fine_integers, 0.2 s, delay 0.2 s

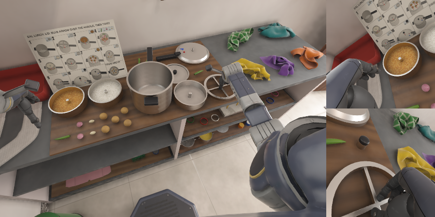R 583 -513 27, 1 -1 -100, 73 -69 1, 4, tips 15 32 124, 16 59 125, 6 44 71, -10 40 63, -21 39 57. L 518 307 232, 0 0 -100, -98 -20 0, 96, tips 15 12 123, 21 -106 124, 4 -106 125, -13 -107 122, -28 -104 102. Base. Head -17 56. Camera 102 -22 691, 54 -17 -83, -30 -95 0
58325,-51334,2667,28752,12382,55,406,1507,3210,12400,1576,5861,12511,638,4371,7135,-960,4041,6337,-2103,3929,5730,51848,30678,23172,24344,-19840,-47,9600,1503,1198,12309,2111,-10566,12424,401,-10620,12530,-1256,-10691,12154,-2816,-10436,10223,0,0,0,-3039,9706

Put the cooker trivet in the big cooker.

58395,-51345,6029,28760,12384,41,0,1607,4249,12089,1769,4893,12236,642,4386,6674,-957,4046,5853,-2090,4006,5363,51879,30656,23166,24341,-19838,-45,9600,1501,1198,12309,2112,-10566,12424,401,-10620,12530,-1257,-10691,12154,-2817,-10436,10223,1,0,0,-3039,9706
